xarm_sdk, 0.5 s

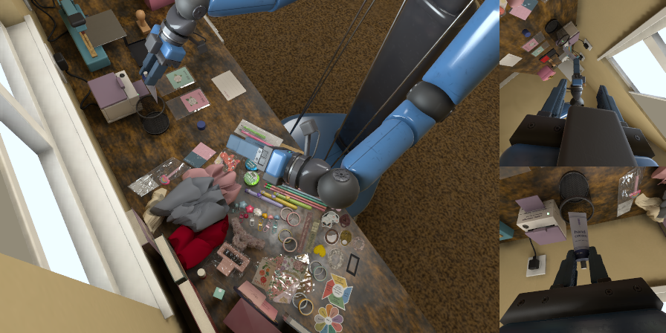R 651 -226 968, 64 -1 -76, 2 100 0, 24. L 568 102 1049, 40 -88 -26, 64 6 77, 56. Camera 770 406 1708, -26 -34 -90, -85 52 5
right.set_servo_cartesian([650.8, -226.2, 968.4, 179.8, 40.1, 178.8])
right.set_gripper_position(219)
left.set_servo_cartesian([567.5, 101.8, 1049.0, 108.7, 35.6, 35.4])
left.set_gripper_position(509)

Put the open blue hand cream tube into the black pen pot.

right.set_servo_cartesian([671.0, -228.3, 922.9, 179.7, 40.2, 178.7])
right.set_gripper_position(181)
left.set_servo_cartesian([567.7, 101.8, 1049.0, 108.7, 35.6, 35.3])
